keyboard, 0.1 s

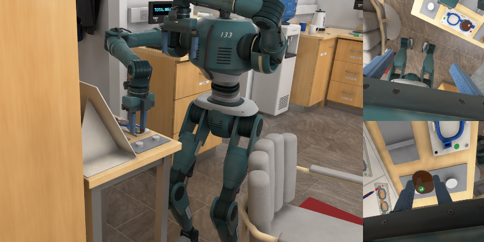R -126 508 1240, -2 100 0, 66 1 75, 37. L 4 260 1358, 0 100 0, -85 0 53, 110. Base. Camera 564, 2 36 93, 100 -5 0

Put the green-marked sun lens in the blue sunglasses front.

R> a4 w21 x35
